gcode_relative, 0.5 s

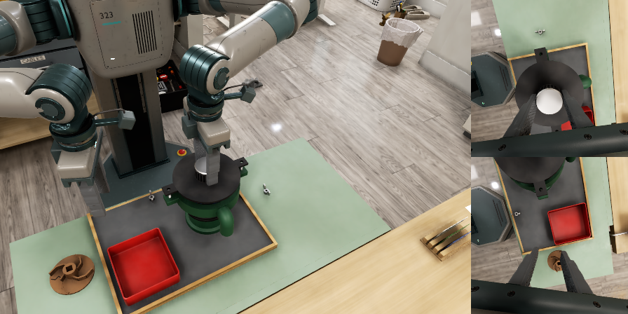R 624 -233 200, 0 0 -100, 93 -37 0, 48. L 638 -3 189, -1 0 -100, 100 -5 -1, 54. Base. Camera 1121 -231 781, -59 37 -72, 49 87 5

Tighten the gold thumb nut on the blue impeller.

T2 G91 G1 X0.5 Y0.1 Z-10.9 A0.0 B0.0 C0.0 S43.8
